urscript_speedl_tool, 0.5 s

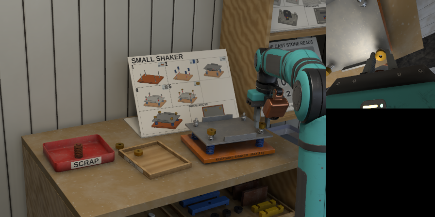R 359 658 1575, 0 100 0, 97 0 26, 29. Camera 762, 1 36 93, 100 -3 0

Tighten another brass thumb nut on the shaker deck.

speedl(in_tool([0.000, -0.001, -0.001, 0.00, 0.00, -0.98]), a=5)
rq_move(154)
